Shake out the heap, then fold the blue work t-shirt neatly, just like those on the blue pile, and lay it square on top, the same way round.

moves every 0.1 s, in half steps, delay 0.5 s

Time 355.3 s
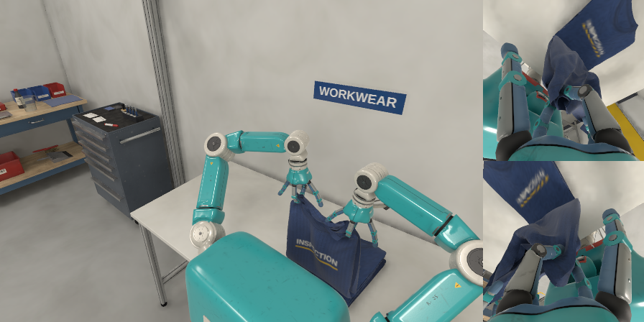C529 R577663424492599509438502422002t500494621i576500622m500509623r424500622e619630361 L542656461509599492562501578002t500503621i583500619m500488621r425500622e473619494

hold
hold
hold
hold
hold
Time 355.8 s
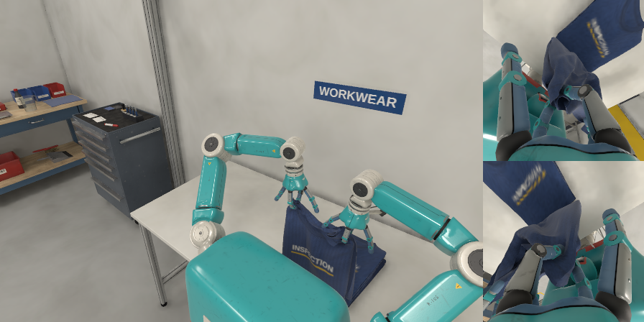C529 R574667423492599509438502422002t500494621i576500622m500509623r424500622e619631361 L539662460509599491562501578002t500503621i583500619m500488621r425500622e471620496

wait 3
R500498500 L500500500
R501500502 L503500503
R507502504 L507504506
R512504508 L510506509
R516508511 L515510513
R517512513498500499500 L518514516
R518512516e503506505 L518516518e510504503
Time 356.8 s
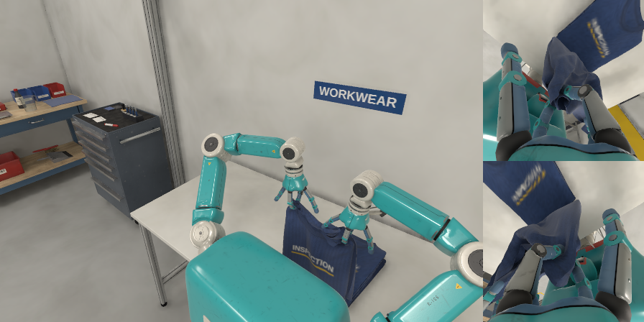C529 R574668423492599509438502422002t500494621i576500622m500509623r424500622e620631361 L539662460509599491562501578002t500503621i583500619m500488621r425500622e471620496

R518512516 L518514518
R518512516 L518514516
R518516516 L520516517
R518516518 L520516518
R516514515 L518516518
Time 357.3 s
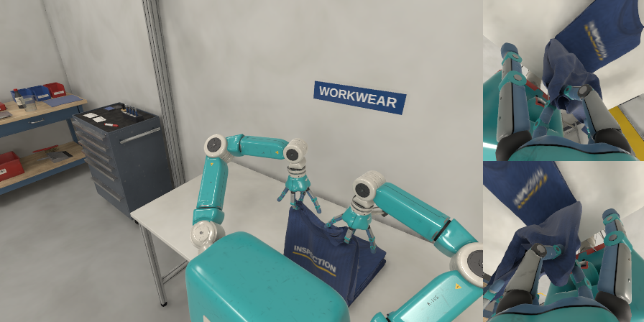C529 R577670425492599509438501422002t500494621i576500622m500509623r424500622e621634362 L542665463508599491562502578002t500503621i583500619m500488621r425500622e473622497

R516514515 L516518515
R517516513 L518518516500500500500
R518518516 L518518518
R516516515 L516518515
R515516513 L516518515
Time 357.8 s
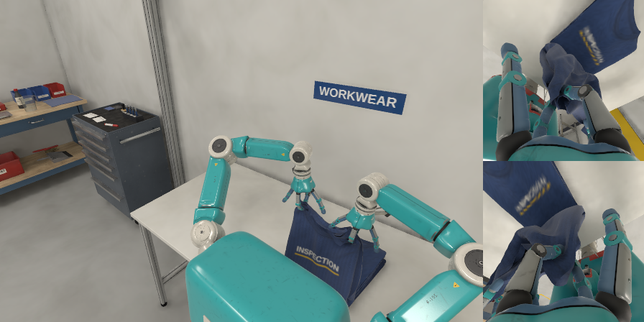C529 R583675430492599508438501422002t500494621i576500622m500509623r424500622e622636364 L548670468508599491562502578002t500503621i583500619m500488621r425500622e476624498

R517516513 L514518515
R517518513e501504502 L516520515
R515518513e501506502 L516520517
R517516513 L514520515
R517518513 L514520515
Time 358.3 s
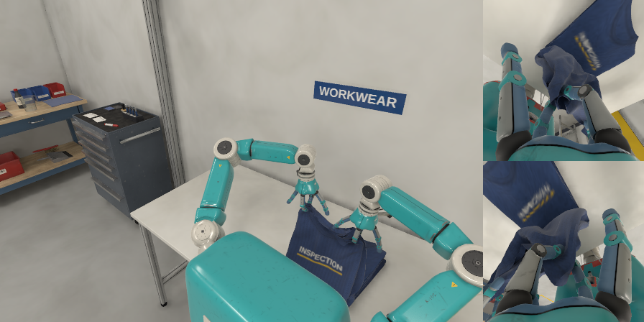C529 R587680434492599508438501422002t500494621i576500622m500509623r424500622e623640366 L553675472508599491562502578002t500503621i583500619m500488621r425500622e480627499

R517518513 L516518515
R515518513 L516520515
R515518513 L516520515
R514518515 L514520515
R514518515 L514520515
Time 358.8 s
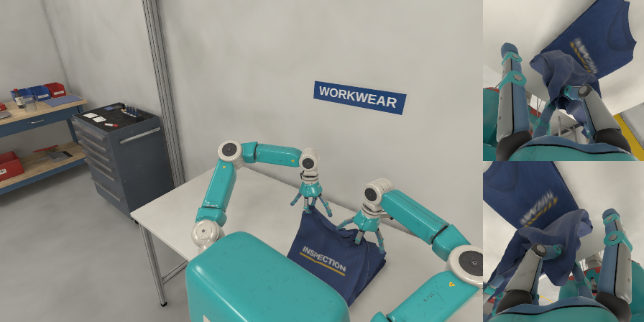C529 R593686439492599508438501422002t500494621i576500622m500509623r424500622e623643368 L558682477508599491562502578002t500503621i583500619m500488621r425500622e484631501

R514518515502500499500 L516520515
R517518513 L517520513
R515518513 L515520513
R515518513 L514520515
R515516513 L514520515
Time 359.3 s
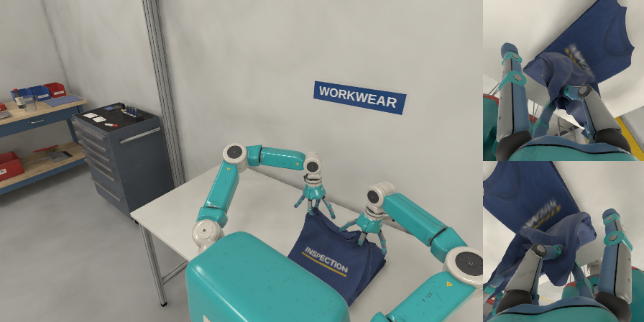C529 R597691442492599508438501422002t500494621i576500622m500509623r424500622e624647370 L562687481508599491562502578002t500503621i583500619m500488621r425500622e488634502

R512514510500500500500 L513516512
R508510507 L508510507
R505506504 L505506504
R503502503 L501504502
hold
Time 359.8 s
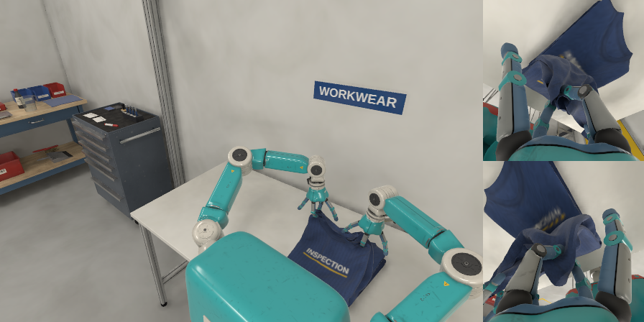C529 R602697447492599509437502422002t500494621i576500622m500509623r424500622e624651372 L567694486508599491562502578002t500503621i583500619m500488621r425500622e492638502

hold
hold
hold
hold
hold
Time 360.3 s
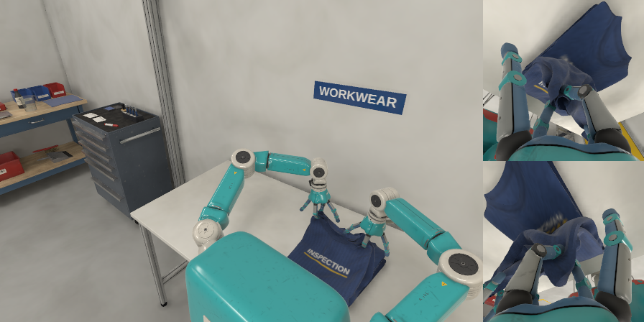C529 R604701449492599509437502422002t500494621i576500622m500509623r424500622e625653374 L570698488508599491562502578002t500503621i583500619m500488621r425500622e494641503

R500498500 L502496501
R502498501 L504496501
R505498504 L505498504
R508498509e496498505 L506498508
R511500512e495498509 L509500511502500501500
R515500513e495500511 L513500512
R517500513 L515502513
R516500515 L514502515
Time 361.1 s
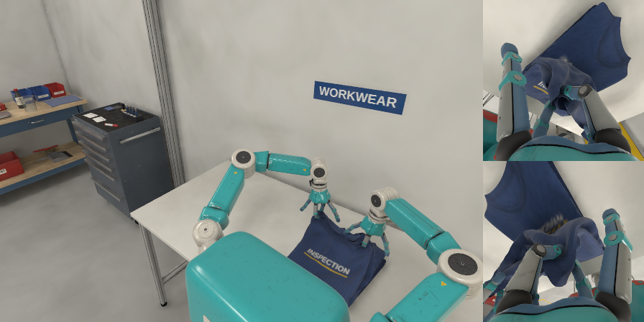C529 R604701450492599509437502422002t500494621i576500622m500509623r424500622e624653374 L571698489508599491562502578002t500503621i583500619m500488621r425500622e494641502

R514500517 L512502514
R514502515 L513502512
R517502513 L513502512502500499500
R516502515502500499500 L515504513503500497500
R516502515 L515504513m500526481
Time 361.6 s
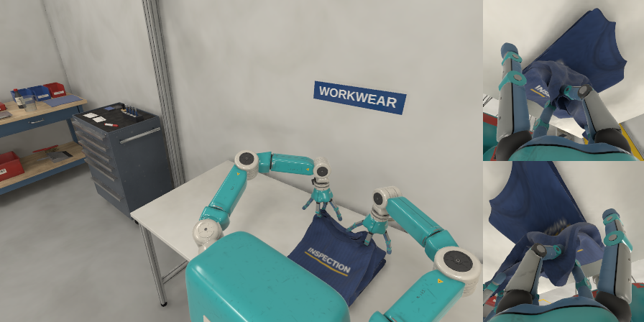C529 R608702453492599509437502422002t500494621i576500622m500509623r424500622e623653377 L574699492508599491562502578002t500503621i583500619m500488621r425500622e498642502

R515504513503500497500 L513504512502500499500
R515504513 L511506512502500499500
R515504513 L511508512
R511502512501500498500 L509506511501500496500
R508502509 L508504507
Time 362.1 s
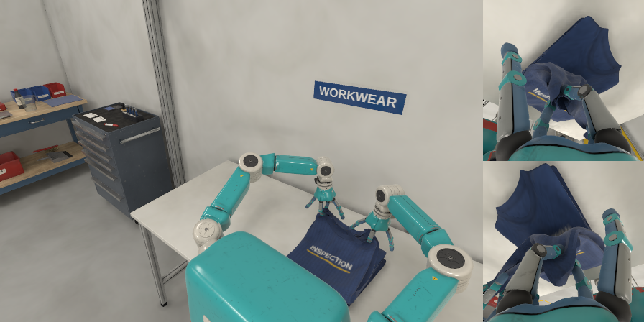C529 R612703457492599509437502422002t500494621i576500622m500509623r424500622e622655380 L578700496509599492563501578002t500503621i583500619m500488621r425500622e501645501

R505500506502498499500 L503500503
R503498503 L502500501502500501500
R502498501501500498500
hold
hold
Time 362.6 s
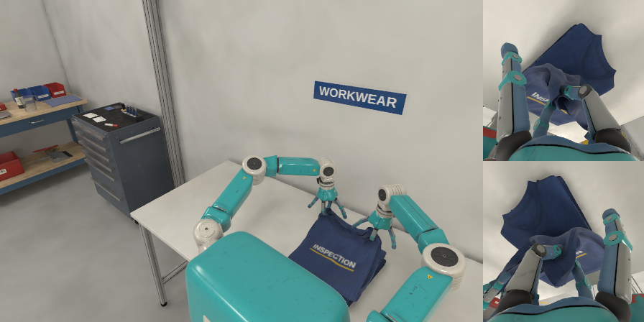C529 R617705461493599510437504422002t500494621i576500622m500509623r424500622e620657383 L581703499510599493562499578002t500503621i583500619m500488621r425500622e504647500

hold
hold
hold
L500496500
R500498500 L501496502
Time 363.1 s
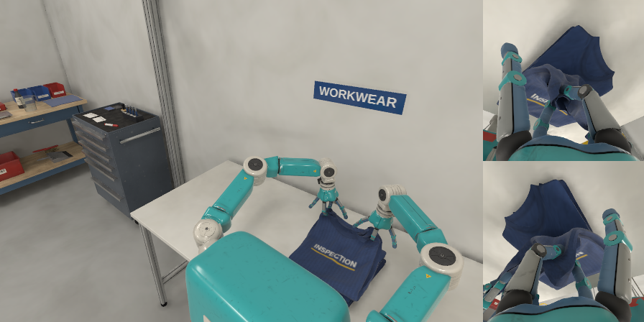C529 R618706462494599511438505422002t500494621i576500622m500509623r424500622e620658384 L583704500511599494563498578002t500503621i583500619m500488621r425500622e505648500

R503502503502500499500 L505500506501500498500
R505504504 L508502507
R505506504503500497500 L510502509502498499500
R507508506503500497500 L511502512503498497500
R506510508503500497500 L513506512
R508510509503500497500 L513506512503500497500
R508512507503500497500 L513506512503500497500
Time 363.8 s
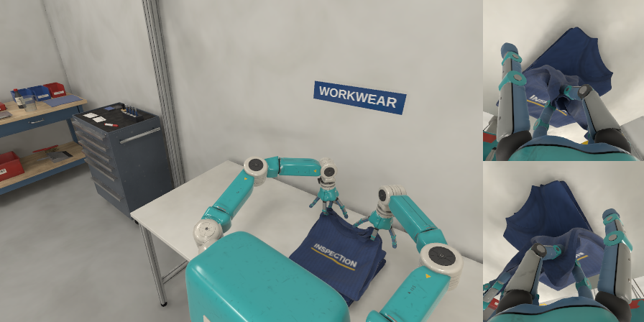C529 R618706463495599512438506422002t500494621i576500622m500509623r424500622e620658384 L584704501512599494563497578002t500503621i583500619m500488621r425500622e505648499

R507510506505500497500 L513506512503498497500
R507510506 L511508512501498496500
R508510507502500499500 L511508512501500496500
R508512509502500499500 L511510512501500496500
R508512507502500499500 L510512509501500496500
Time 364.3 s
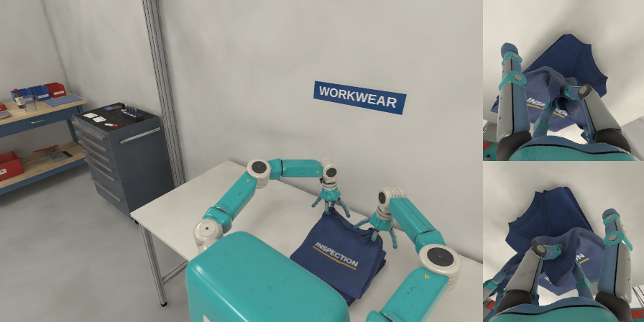C529 R621710465497599514438509422002t500494621i576500622m500509623r424500622e620660385 L587706505514599496562494578002t500503621i583500619m500488621r425500622e508651498

R507510506504500499500 L510512509501500496500
R507510506e499504504 L510512509501500496500
R507510506502500499500e498502501 L508514509501500496500
R505510506502500499500 L508516509501500496500
R505508504502500499500 L506512508
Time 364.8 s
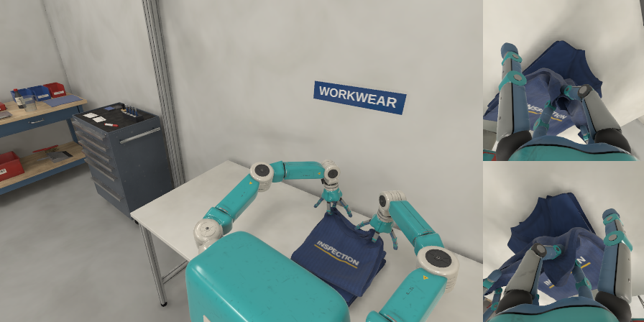C529 R623713468498598517438512423002t500494621i576500622m500509623r424500622e620662386 L591710508517599497561492579002t500503621i583500619m500488621r425500622e511654497

R505506504502500499500 L505508504501500498500
R501504502 L501504502
R500502500 L499502502
hold
hold
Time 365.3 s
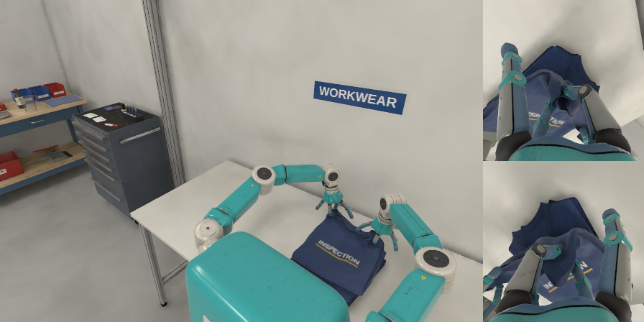C529 R625717470499598520438515423002t500494621i576500622m500509623r424500622e619664387 L594714511520598498561489579002t500503621i583500619m500488621r425500622e512658497

hold
hold
R497494497 L497494497
R495490494 L493490494
R490482491500500500500 L488484490
R484478485498500501500 L486478485499500502500
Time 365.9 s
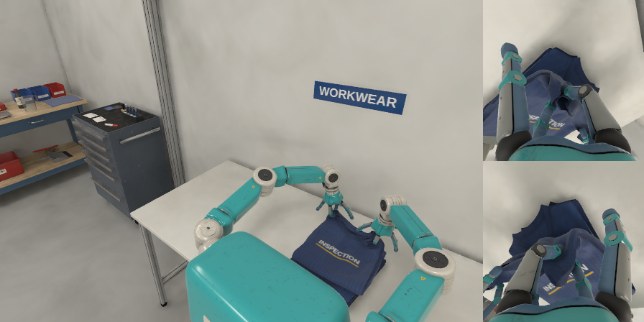C529 R626719470499598520438515423002t500494621i576500622m500509623r424500622e619665387 L594716512520598498561489578002t500503621i583500619m500488621r425500622e513659497

R479472479 L481470480e486470504
R477468479498498501500 L476464476499500504500
R474464475496498501500 L472464475499500504500
R474464475496500501500 L472464475499500504500
R474466475496500501500 L473462473499500504500
R474466475495500503500 L473462471499500504500
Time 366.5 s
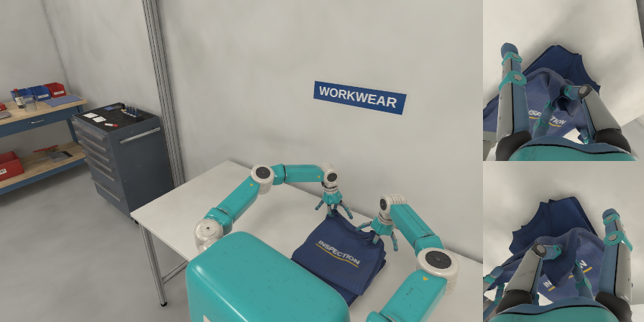C529 R624716469499598520437515424002t500494621i576500622m500509623r424500622e620663385 L593714510520598498561489578002t500503621i583500619m500488621r425500622e511657498

R474464475 L473462473499500504500
R472464475498500501500 L470464474498500506500
R473464473496498501500e500474485 L473464473
R473464473495498503500e500476487 L473464473498500501500
R474466475e502482488 L472462475498500501500
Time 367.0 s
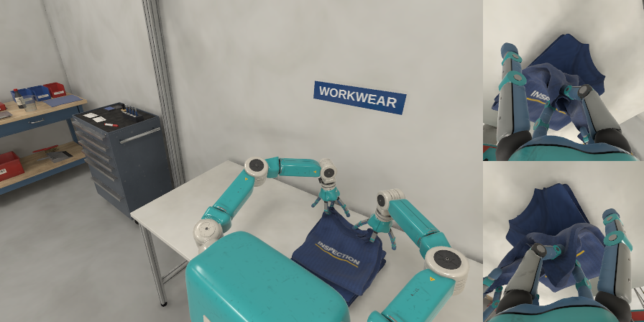C529 R618708462498599516437512423002t500494621i576500622m500509623r424500622e622658381 L586704503517599497562492578002t500503621i583500619m500488621r425500622e505648499

R474466475499500502500e503482484 L473462473497500503500
R474466475498500501500e501482484 L471462472
R474464475497500503500e498478487 L471464472498500501500
R472464475e500482487 L470464474498500501500
R475466474498498501500e500484485 L473464473497500503500
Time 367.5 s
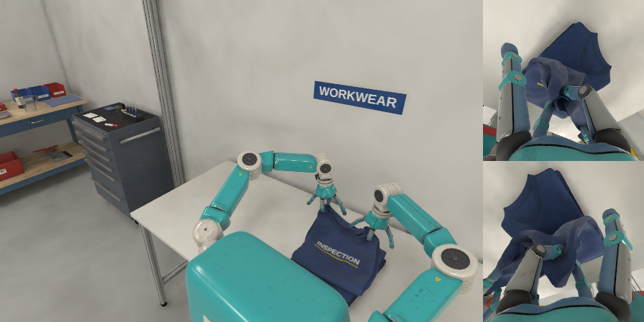C529 R611699456496599513438508422002t500494621i576500622m500509623r424500622e622652377 L578695496514599496562495578002t500503621i583500619m500488621r425500622e499641500

R475466474498498501500 L473462473
R472466475497500503500 L471464472498500501500
R472466475 L468466474498500501500
R473466473498500501500 L471466472497500503500
R471468472498498501500 L471466470
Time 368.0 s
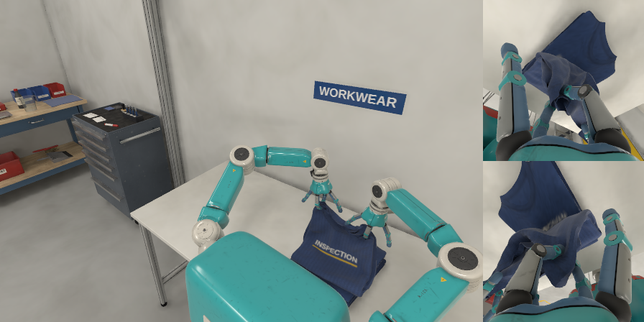C529 R604690450494599512437505422002t500494621i576500622m500509623r424500622e623647373 L571686489512599494562497578002t500503621i583500619m500488621r425500622e493635500

R471470472 L469468470
R471470472 L467468471
R471468472e494476484 L467464471
R469466472 L467464469
R469466472 L467464469
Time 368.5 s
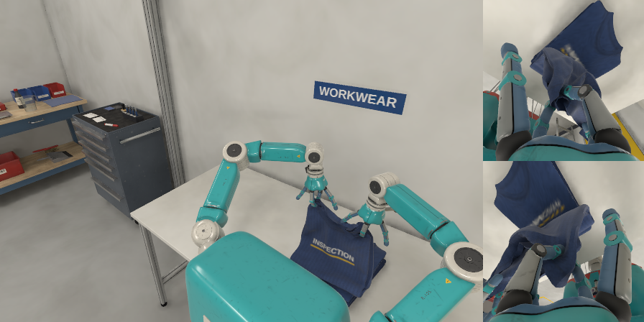C529 R597681443492599510437503422002t500494621i576500622m500509623r424500622e622642370 L563677482510599492562500578002t500503621i583500619m500488621r425500622e487630499

R469470470 L467468469
R469472470 L467470469
R467478471 L466474469
R465482471 L464480468e475484492
R467488469 L464486468e475486492
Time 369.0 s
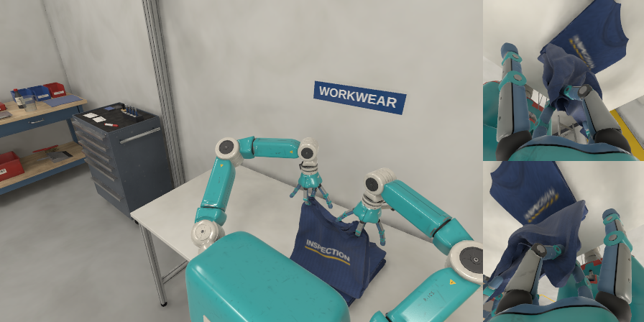C529 R590674437492599509438502422002t500494621i576500622m500509623r424500622e621637366 L556670475509599492562501578002t500503621i583500619m500488621r425500622e481625498

R466492469 L464490468e476490495
R466494469 L464494468e478492497
R465496471 L464494468e478492497
R470496474 L468496474e480494498
R475496478 L473496477
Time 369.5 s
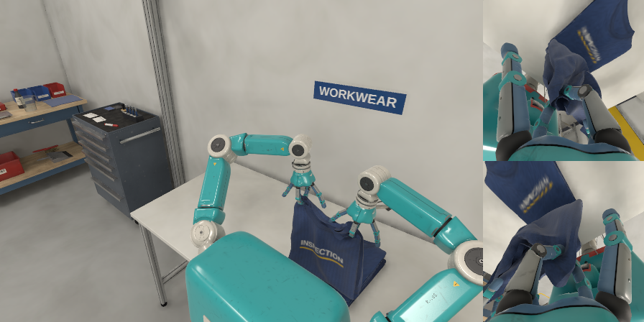C529 R581667429492599509438502422002t500494621i576500622m500509623r424500622e620633363 L546662467509599492562500578002t500503621i583500619m500488621r425500622e475621496

R483498487 L482496484498500501500
R488498490 L488496490
hold
hold
hold
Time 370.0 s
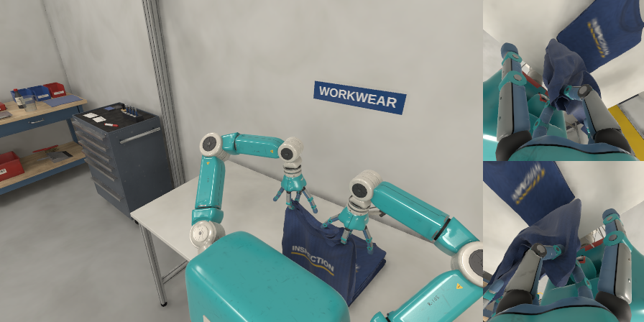C529 R572666421492599510438502422002t500494621i576500622m500509623r424500622e619630360 L537661459509599492562500578002t500503621i583500619m500488621r425500622e469619495

hold
hold
hold
hold
hold
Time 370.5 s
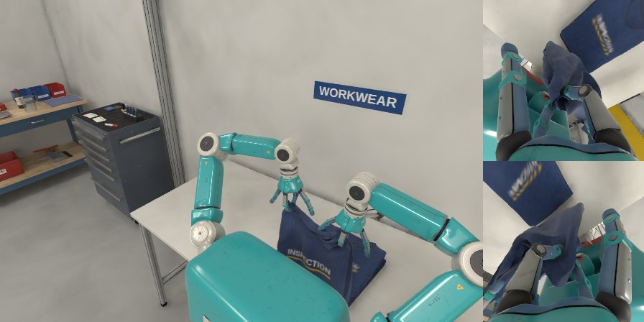C529 R570666419492599510438502422002t500494621i576500622m500509623r424500622e619630359 L534661456509599491562501578002t500503621i583500619m500488621r425500622e467618495

hold
hold
hold
hold
hold
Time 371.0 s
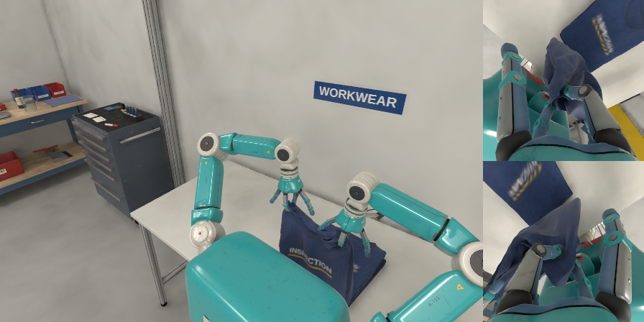C529 R570666419492599509438502422002t500494621i576500622m500509623r424500622e619630359 L534661456509599491562502578002t500503621i583500619m500488621r425500622e467619495

hold
hold
hold
hold
hold
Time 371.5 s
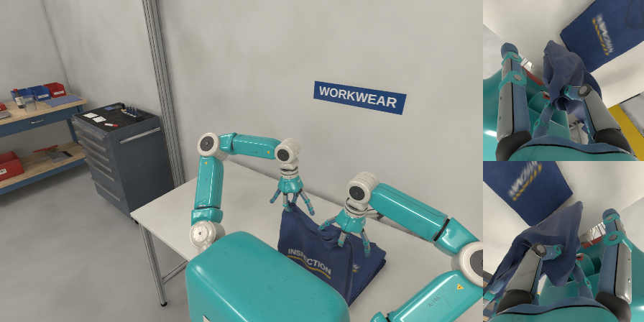C529 R570666419492599509438502422002t500494621i576500622m500509623r424500622e619630359 L534661456509599491562502578002t500503621i583500619m500488621r425500622e467619495

hold
hold
hold
hold
R500500500 L498500499
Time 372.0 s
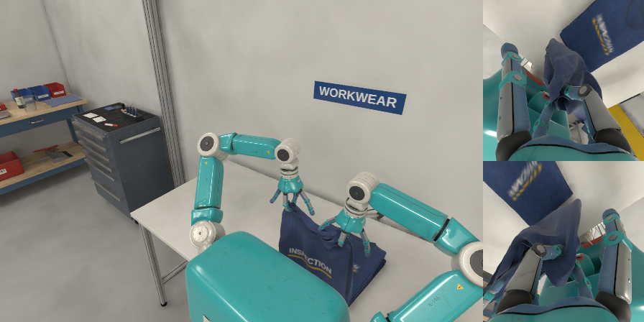C529 R570666419492599509438502422002t500494621i576500622m500509623r424500622e619630360 L534661456509599491562502578002t500503621i583500619m500488621r425500622e467619495

R500504500 L500504500
R501510502 L503510503
R503514503 L507514506
R507518504498500499500e502504501 L510518509
R510518507 L512520510
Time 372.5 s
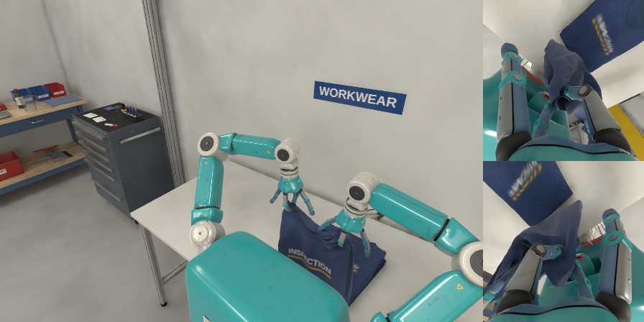C529 R570666419492599510438502422002t500494621i576500622m500509623r424500622e619630360 L534661456509599491562502578002t500503621i583500619m500488621r425500622e467619495

R512516510 L515518513
R513514512 L516514515
R516510515 L520512518
R520506518 L521510519
R521506519500500500500 L523508521502500501500
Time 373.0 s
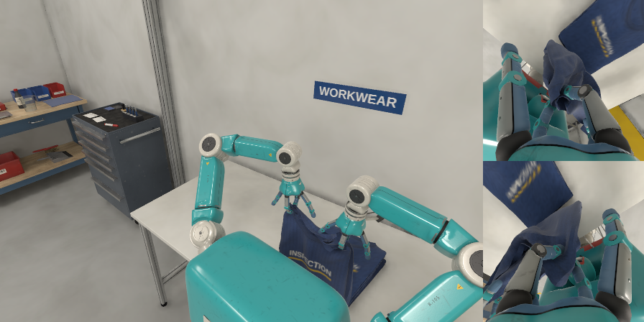C529 R571671420492599509438502422002t500494621i576500622m500509623r424500622e620631360 L536666458509599491562502578002t500503621i583500619m500488621r425500622e468620496

R521506519 L523508521
R521506519 L523508521
R521506521 L523508521
R520506518 L521510521
R520508517 L521510521
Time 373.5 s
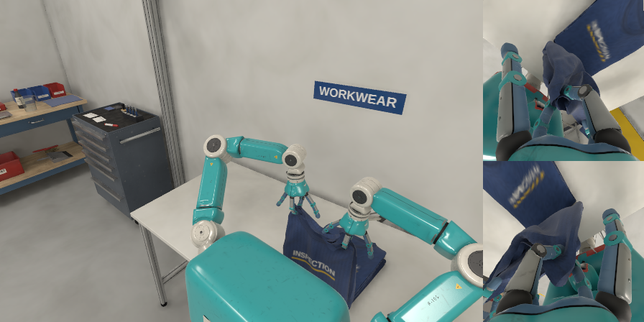C529 R576674425492599509438502422002t500494621i576500622m500509623r424500622e621634361 L542670463509599491562502578002t500503621i583500619m500488621r425500622e472622498

R520510517e501506504 L520512518
R520510517e501504504 L520514518e515506500
R518510518 L520514518
R518512518 L520512518
R518514516 L520514518
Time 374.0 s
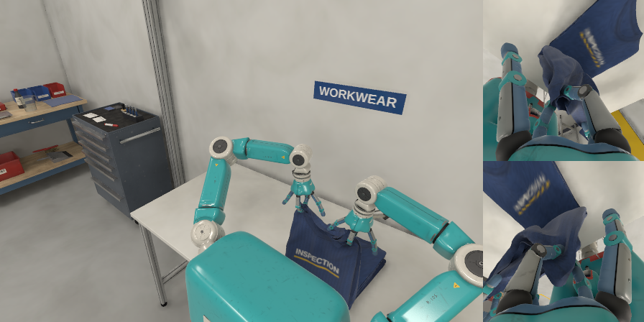C529 R582677430491599508438501422002t500494621i576500622m500509623r424500622e622637364 L548673469508599491562502578002t500503621i583500619m500488621r425500622e476625499

R518514516 L520514518
R518512516 L520514518
R518512516 L520516518
R516514515 L520516518
R516514515 L518516516
